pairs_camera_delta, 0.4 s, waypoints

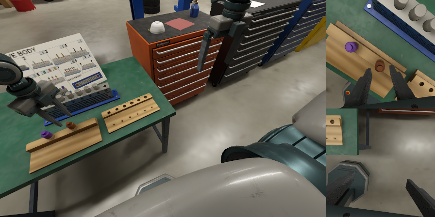R 211 -184 504, 0 60 80, 92 -31 23, 128. L -441 45 538, 0 59 81, 29 -77 57, 44. Base. Camera 583, 0 -60 -80

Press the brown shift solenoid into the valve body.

R: position x=+0 y=+0 z=+1 | L: position x=+0 y=+8 z=+6 rotation rx=-0.3 ry=+0.0 rz=+0.0 | base forward=+0 left=+0 turn_left=+0.0
